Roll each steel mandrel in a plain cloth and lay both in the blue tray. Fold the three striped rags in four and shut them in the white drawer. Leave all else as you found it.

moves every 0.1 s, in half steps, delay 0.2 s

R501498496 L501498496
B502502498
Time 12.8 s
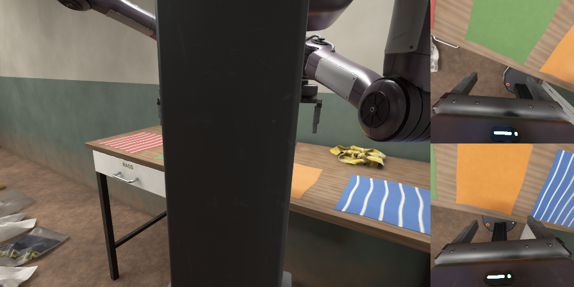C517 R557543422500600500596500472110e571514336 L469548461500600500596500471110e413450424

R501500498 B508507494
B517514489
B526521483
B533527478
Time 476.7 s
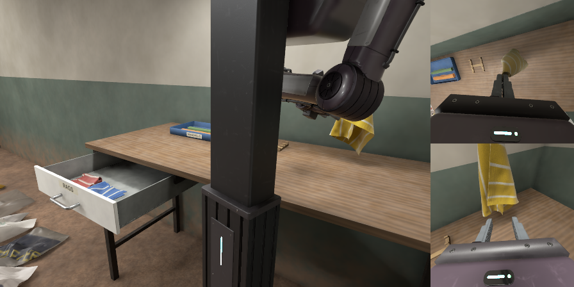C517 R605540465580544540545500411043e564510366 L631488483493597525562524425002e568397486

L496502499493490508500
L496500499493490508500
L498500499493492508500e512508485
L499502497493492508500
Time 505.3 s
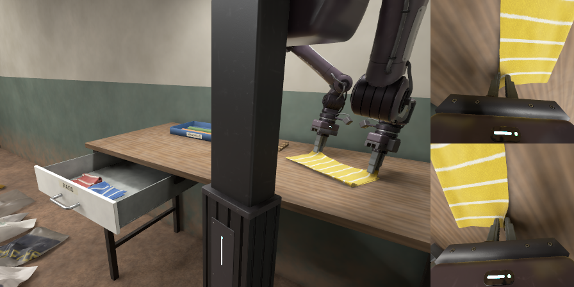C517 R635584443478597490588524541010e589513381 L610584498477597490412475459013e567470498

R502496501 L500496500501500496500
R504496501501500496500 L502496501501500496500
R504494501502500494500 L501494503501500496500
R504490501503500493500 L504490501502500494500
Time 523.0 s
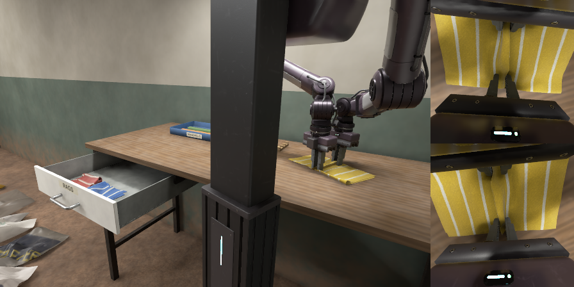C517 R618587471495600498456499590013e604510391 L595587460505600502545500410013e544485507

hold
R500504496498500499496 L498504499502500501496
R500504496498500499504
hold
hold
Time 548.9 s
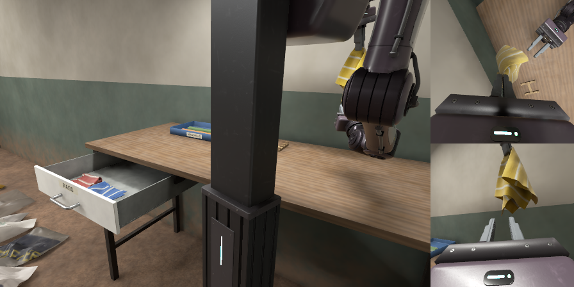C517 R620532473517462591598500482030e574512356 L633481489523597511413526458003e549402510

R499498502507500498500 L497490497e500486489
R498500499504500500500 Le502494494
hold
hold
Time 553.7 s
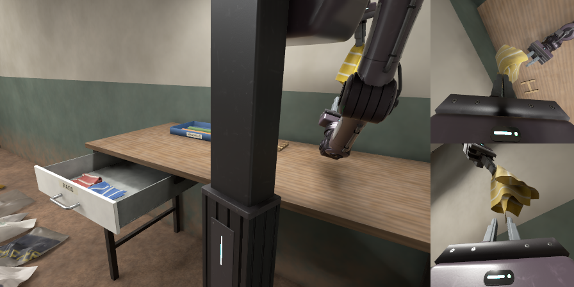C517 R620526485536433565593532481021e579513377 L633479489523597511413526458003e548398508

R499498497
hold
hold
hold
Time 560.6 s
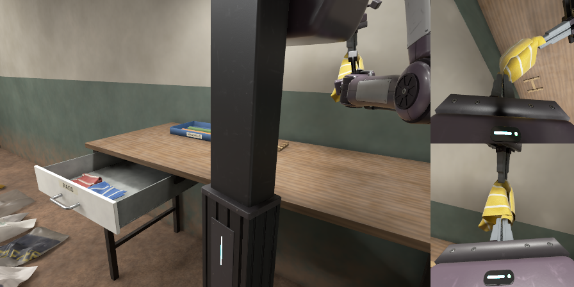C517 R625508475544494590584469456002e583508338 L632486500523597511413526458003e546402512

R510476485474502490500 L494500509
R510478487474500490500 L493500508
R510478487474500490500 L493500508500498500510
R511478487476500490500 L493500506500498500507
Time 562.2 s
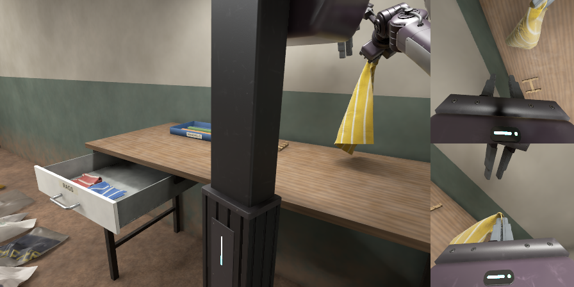C517 R636491469536541584578437498002e602508341 L627488503525596508416526453029e540404516

R504494500484490498500e498522603 L470520495487488489500
R504498500484490498500e518510608 L472520495487488490500
R501494503486490497500e567492582 L474518494488488491500
R501492503488490497500e643454518 L477516493490490492500
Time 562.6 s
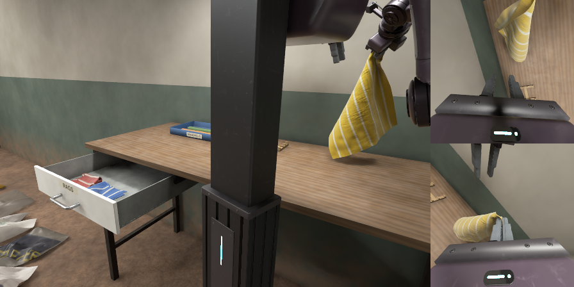C517 R638489468531551580576436512002e603512363 L620493502534594501424528442029e528410523

R507500492487494499500e675420470 L479514494490490492500
R511502487487496501500e640414471 L481512493490492492500
R508498490487492499500e607414486 L477514493490490492500
R507492494482490497500e610396494 L468520494485486488500
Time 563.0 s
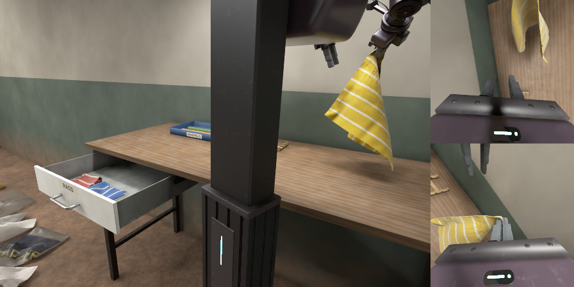C517 R640488469528557577574436520002e633499362 L616497501540592497430528434029e519415526

R510492495477488498500e604376498 L457528494482484486500
R514488497477488498500e582378500 L455528495481482484500
R514488497479488498500e556394505 L457530494481480484500
R510488495482490497500e538414508 L466532489481482484500
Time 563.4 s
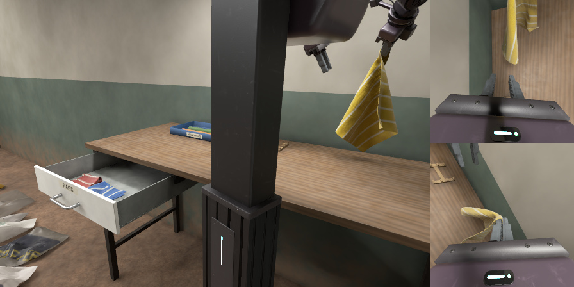C517 R643486468524568570570438536002e654474361 L608503500550586491442526423029e504424527

R511488494484492498500e527432508 L473534481482482484500
R509490493488494497500e516454508 L481538473482482484500
R507494494494496500500e507476505 L490542466484484487500
L498546461484484487500
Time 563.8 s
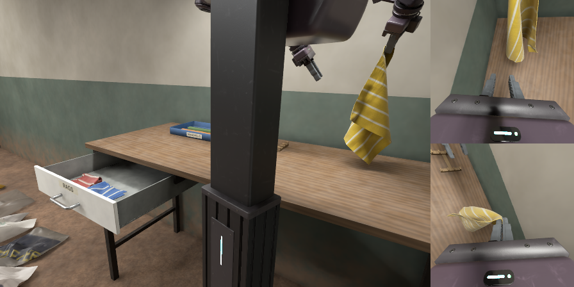C517 R646484467521575562567442547002e660459363 L602511497561578487456520412029e491433526

Re501500498 L503548458484484485500e502538501
L504548457484484485500e506542502
L502548456484484487500
L502548456484484487500e516548502
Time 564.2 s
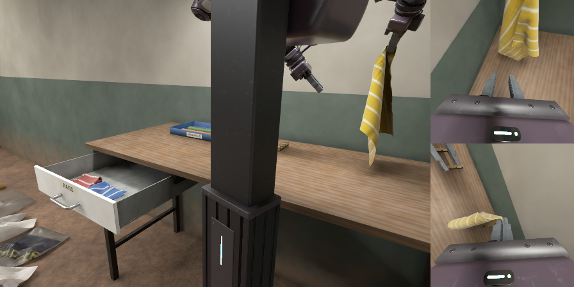C517 R646484467520576562567443548002e660458363 L603521488570570487469513406029e490441526

L503546458484486485500e521548502
L504542463486488486500
L504534469489490489500
L501522477492492493500
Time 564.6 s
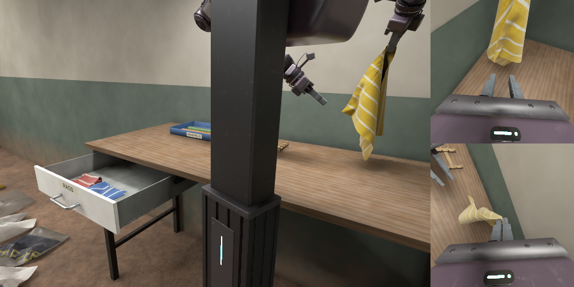C517 R646484467520576562567443548002e660458363 L604532480578561487481503402029e495451526

L499512487495494496500
L498504493
hold
hold
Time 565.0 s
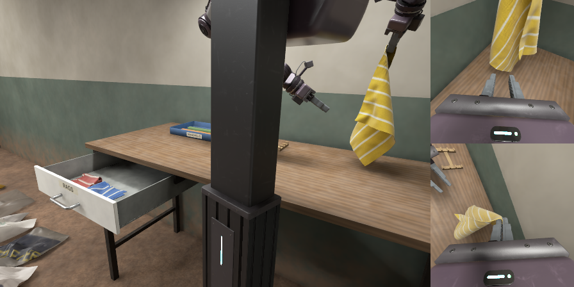C517 R646484467520576562567443548002e660458363 L604535477581558488485500401029e497455526

hold
hold
hold
hold
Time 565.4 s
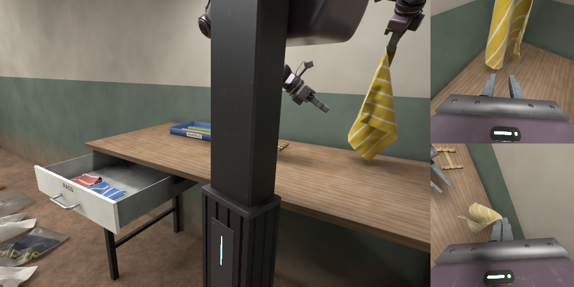C517 R646484467520576562567443548002e660458363 L604535477581558488485500401029e497455526

hold
hold
hold
hold
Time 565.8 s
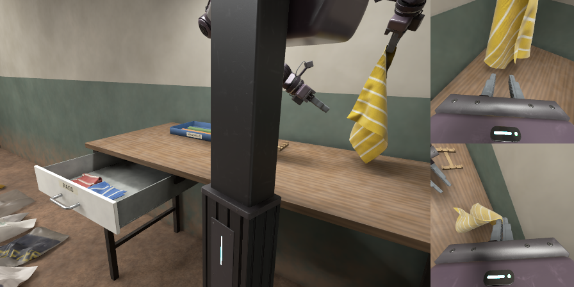C517 R646484467520576562567443548002e660458363 L604535477581558488485500401029e497455526

hold
hold
hold
hold
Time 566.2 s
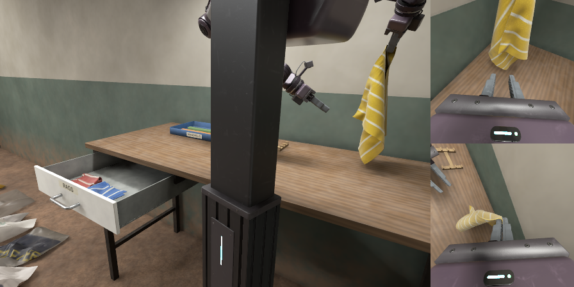C517 R646484467520576562567443548002e660458363 L604535477581558488485500401029e497455526

hold
hold
hold
hold
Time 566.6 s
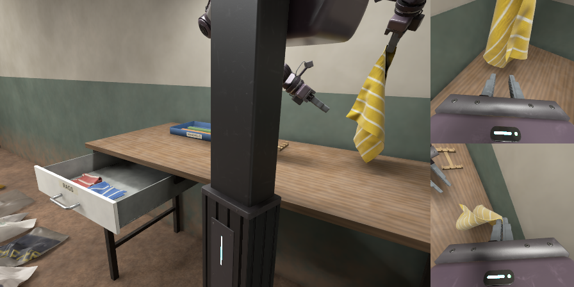C517 R646484467520576562567443548002e660458363 L604535477581558488485500401029e497455526

hold
hold
hold
hold
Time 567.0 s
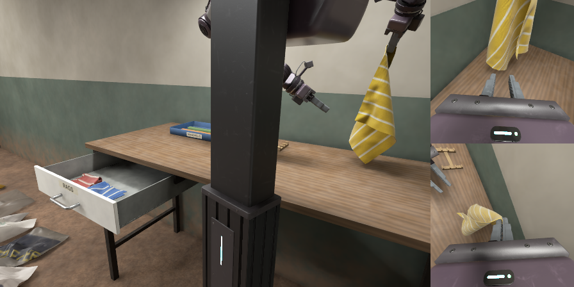C517 R646484467520576562567443548002e660458363 L604535477581558488485500401029e497455526

hold
hold
hold
hold
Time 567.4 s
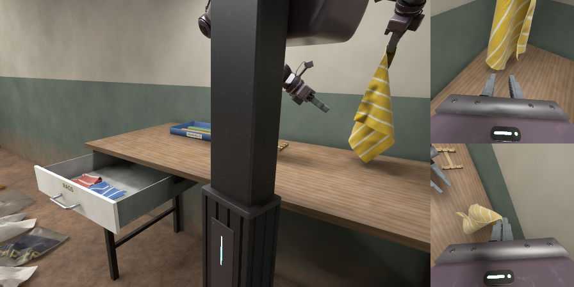C517 R646484467520576562567443548002e660458363 L604535477581558488485500401029e497455526

hold
hold
hold
hold
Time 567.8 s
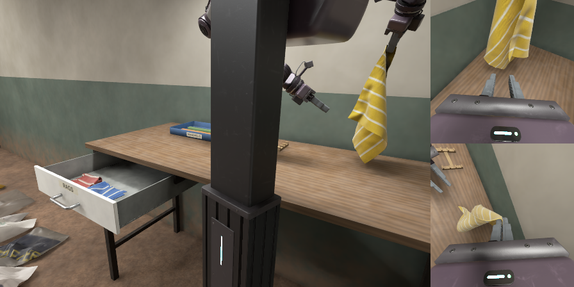C517 R646484467520576562567443548002e660458363 L604535477581558488485500401029e497455526

hold
hold
hold
hold
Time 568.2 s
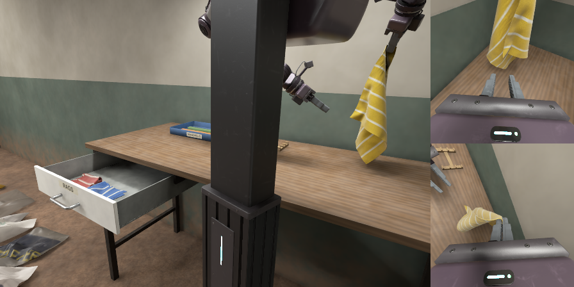C517 R646484467520576562567443548002e660458363 L604535477581558488485500401029e497455526

hold
hold
hold
hold
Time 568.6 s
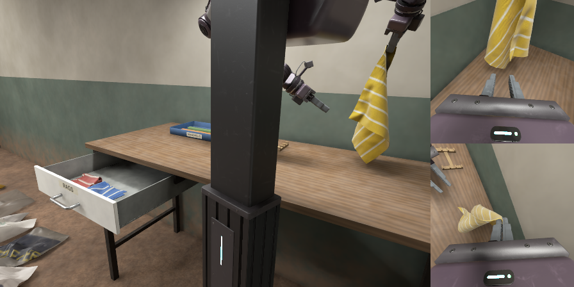C517 R646484467520576562567443548002e660458363 L604535477581558488485500401029e497455526

hold
hold
hold
hold
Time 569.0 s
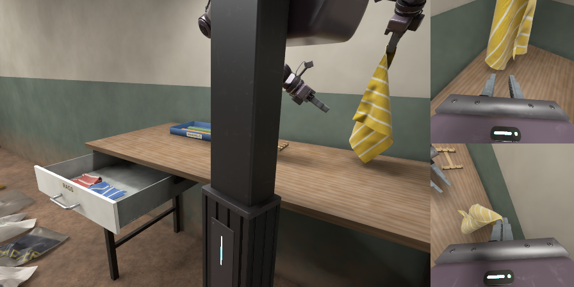C517 R646484467520576562567443548002e660458363 L604535477581558488485500401029e497455526

hold
hold
hold
hold
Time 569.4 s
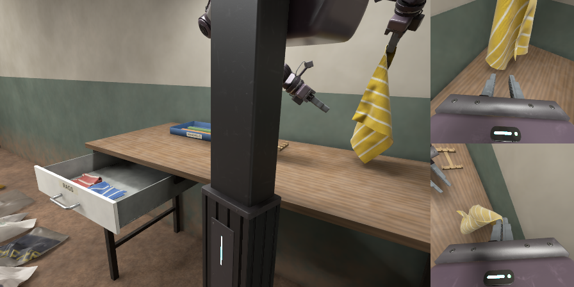C517 R646484467520576562567443548002e660458363 L604535477581558488485500401029e497455526

hold
hold
hold
hold
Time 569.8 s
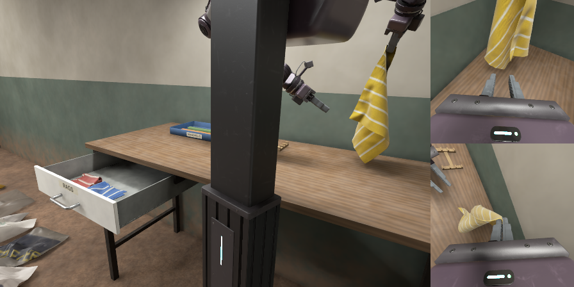C517 R646484467520576562567443548002e660458363 L604535477581558488485500401029e497455526

hold
hold
hold
hold
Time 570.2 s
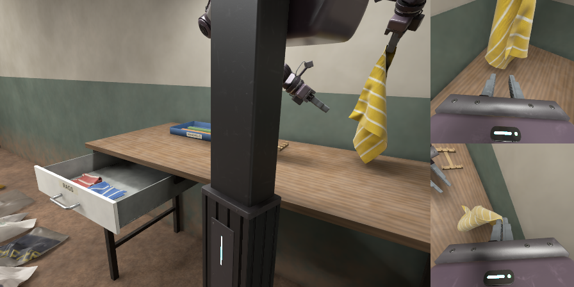C517 R646484467520576562567443548002e660458363 L604535477581558488485500401029e497455526

hold
hold
hold
hold
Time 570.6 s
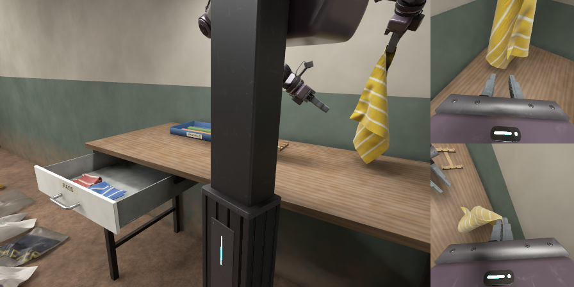C517 R646484467520576562567443548002e660458363 L604535477581558488485500401029e497455526

hold
hold
hold
hold
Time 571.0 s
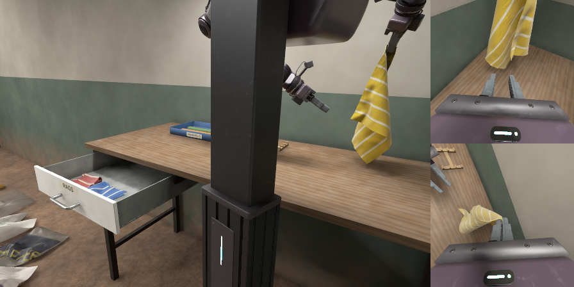C517 R646484467520576562567443548002e660458363 L604535477581558488485500401029e497455526

hold
hold
hold
hold
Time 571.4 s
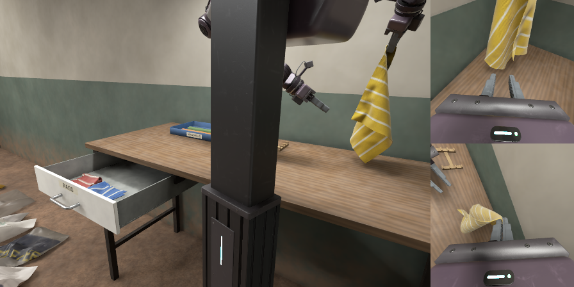C517 R646484467520576562567443548002e660458363 L604535477581558488485500401029e497455526

hold
hold
hold
hold
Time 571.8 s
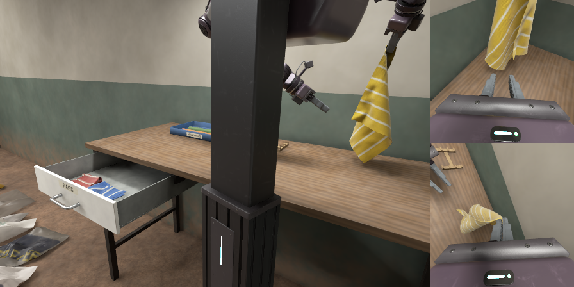C517 R646484467520576562567443548002e660458363 L604535477581558488485500401029e497455526

hold
hold
hold
hold
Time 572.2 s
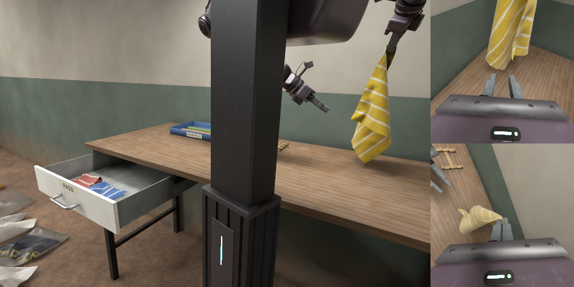C517 R646484467520576562567443548002e660458363 L604535477581558488485500401029e497455526

hold
hold
hold
hold
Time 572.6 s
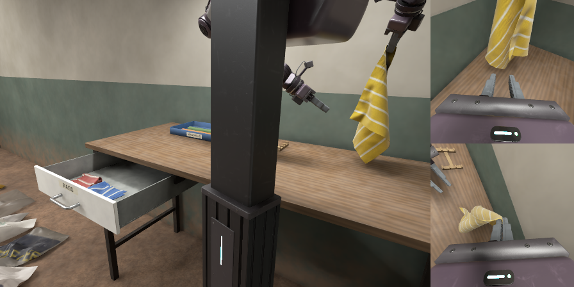C517 R646484467520576562567443548002e660458363 L604535477581558488485500401029e497455526

hold
hold
hold
hold
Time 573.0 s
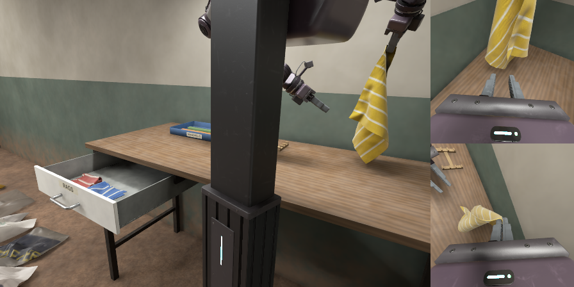C517 R646484467520576562567443548002e660458363 L604535477581558488485500401029e497455526

hold
hold
hold
hold
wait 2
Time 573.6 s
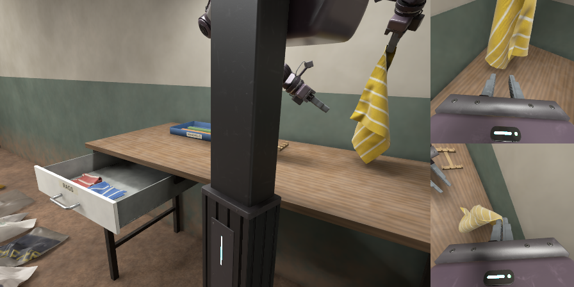C517 R646484467520576562567443548002e660458363 L604535477581558488485500401029e497455526

hold
hold
hold
hold
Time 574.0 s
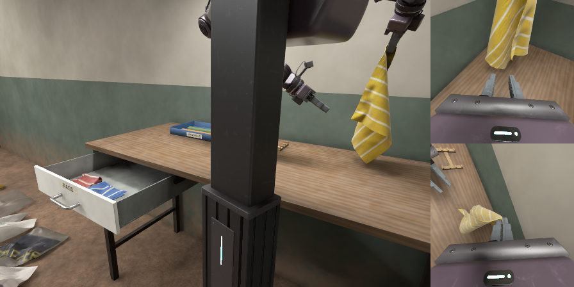C517 R646484467520576562567443548002e660458363 L604535477581558488485500401029e497455526

hold
hold
hold
hold
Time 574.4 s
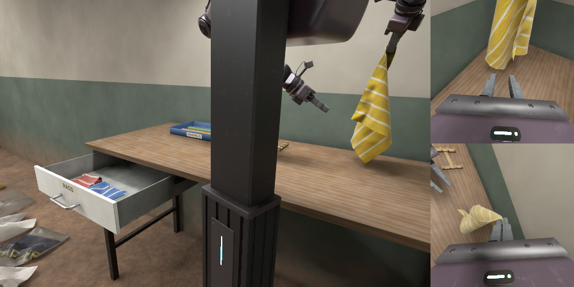C517 R646484467520576562567443548002e660458363 L604535477581558488485500401029e497455526

hold
hold
hold
hold
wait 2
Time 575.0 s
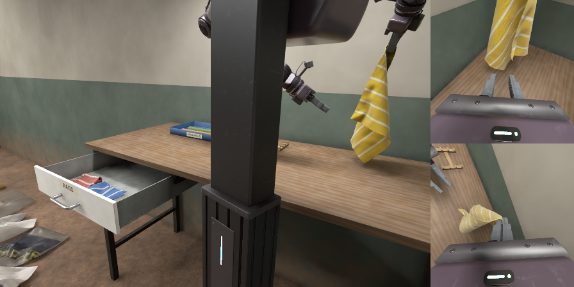C517 R646484467520576562567443548002e660458363 L604535477581558488485500401029e497455526

hold
hold
hold
hold
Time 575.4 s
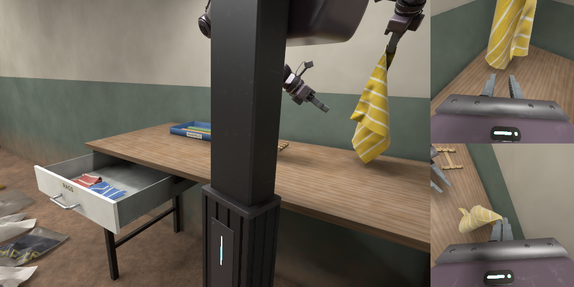C517 R646484467520576562567443548002e660458363 L604535477581558488485500401029e497455526

hold
hold
hold
hold
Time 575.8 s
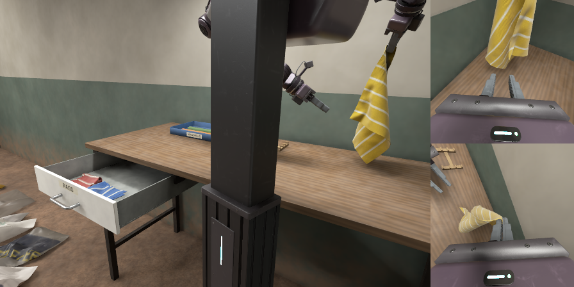C517 R646484467520576562567443548002e660458363 L604535477581558488485500401029e497455526

hold
hold
hold
hold
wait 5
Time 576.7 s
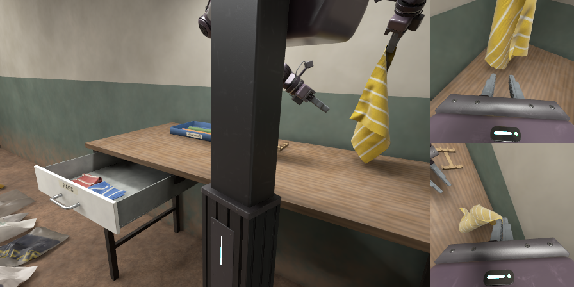C517 R646484467520576562567443548002e660458363 L604535477581558488485500401029e497455526

hold
hold
hold
hold
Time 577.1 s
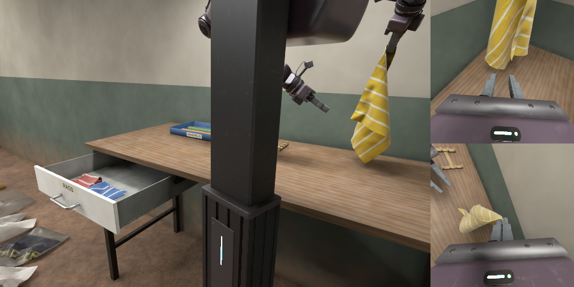C517 R646484467520576562567443548002e660458363 L604535477581558488485500401029e497455526

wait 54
L501500496498500499500
L506500496494502498500
L511498494489504496500
L516498491485504494500
L519500490483504493500
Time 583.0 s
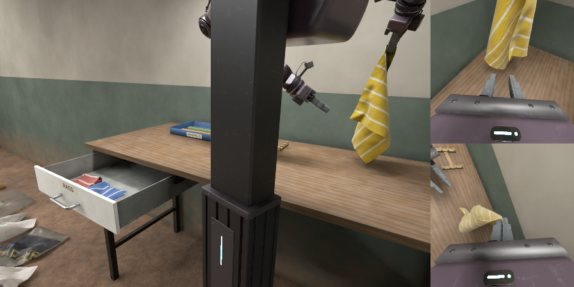C517 R646484467520576562567443548002e660458363 L605535477581556485484497401029e498455526

L520498488483504493500
L519498490481504493500
L519498490481504493500
L519498490481504495500
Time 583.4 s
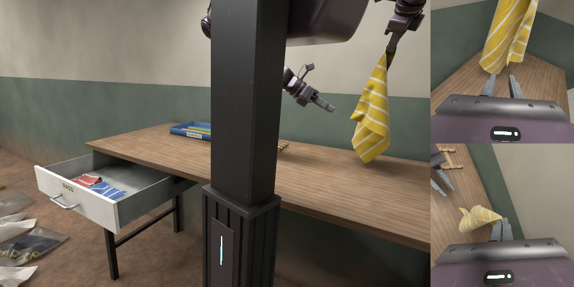C517 R646484467520576562567443548002e660458363 L610535475583550476481485403029e501457526

L520498488483506495500
L521500489485504494500
L521502489489502496500
L522506487494502498500
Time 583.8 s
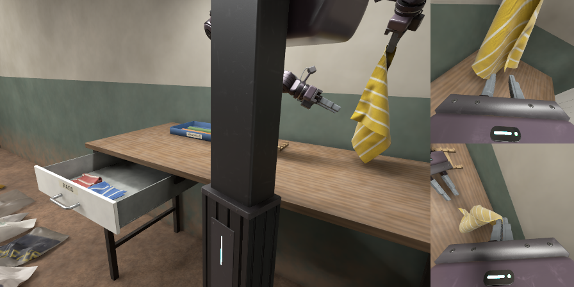C517 R646484467520576562567443548002e660458363 L615535473584542467477473407029e505460526

L524510488e535512499
L524510488498500499500e536512497
L524510488e534512496
L522510487
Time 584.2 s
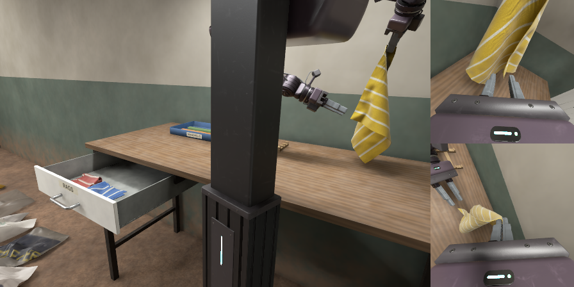C517 R646484467520576562567443548002e660458363 L620537471585539464475469408029e511463526

L520508488
L516506491
L514506493
L509504493
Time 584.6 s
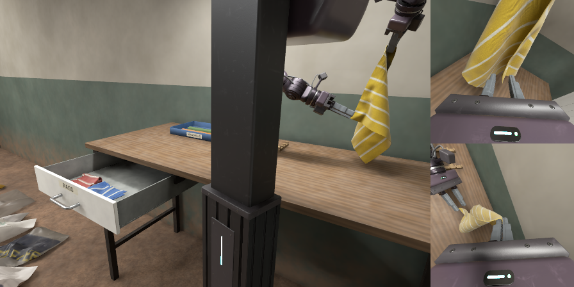C517 R646484467520576562567443548002e660458362 L625539469585539464475469408029e516465525

L504502495
L501500498
hold
hold
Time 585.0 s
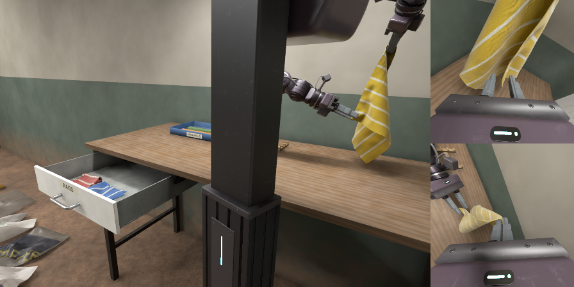C517 R646484467520576562567443548002e660458362 L627540468585539464475469408029e518467524

L498498499500500500471
hold
hold
hold
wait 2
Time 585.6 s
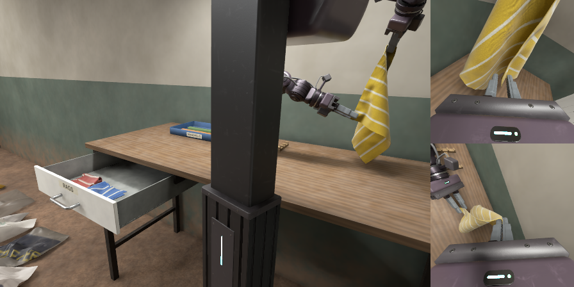C517 R646484467520576562567443548002e660458362 L627540468585539464475468408005e518467524

hold
hold
hold
hold
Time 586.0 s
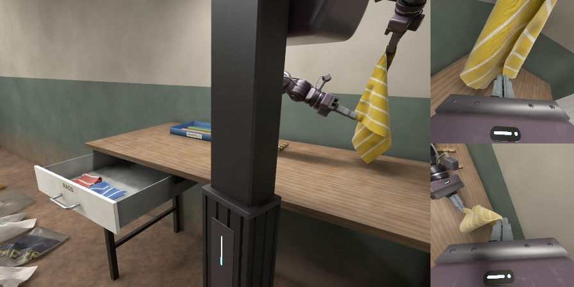C517 R646484467520576562567443548002e660458362 L627540468585539464475468408002e518466524

hold
hold
hold
hold
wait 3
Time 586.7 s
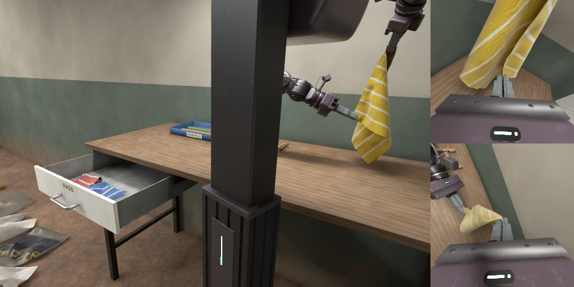C517 R646484467520576562567443548002e660458362 L627540468585539464475468408002e518467524

hold
hold
hold
hold
